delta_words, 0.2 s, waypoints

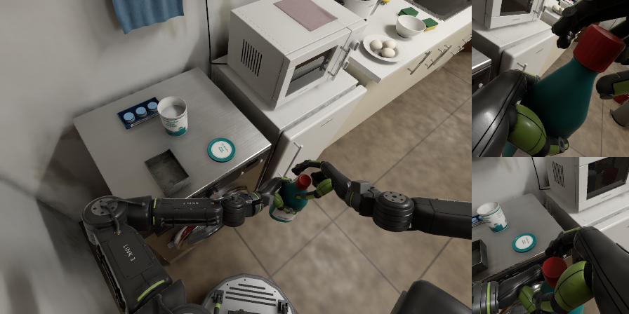R 216 582 272, -70 71 5, 9 1 100, 56, tips 15 11 124, 24 82 125, 6 82 125, -10 40 66, -21 39 59. L 236 694 269, 86 49 -16, -18 -1 -98, 61, tips 14 -8 124, 21 -83 125, 4 -85 125, -13 -86 122, -28 -103 103. Camera 812, 7 86 51, 100 -8 0

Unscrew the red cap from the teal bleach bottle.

R right 2 up 1 away 5 tipnear 1 cw 20 tipright 5 open 1t500500501i500500500m500501500r500500499l501500500 L left 1 up 1 close 15t504462492i500520497m500513498r500505499l500500500
